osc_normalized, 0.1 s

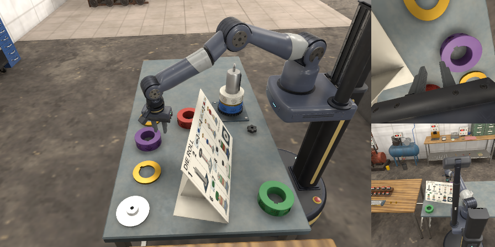R 675 176 123, -3 -11 -99, 97 -24 0, 30. Base. Camera 566 948 815, 0 -76 -65, -100 3 -4

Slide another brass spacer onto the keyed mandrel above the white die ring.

[0.000, 0.000, 0.000, 0.000, 0.000, 0.000, 0.46, 0.073, 0.160, 0.001]
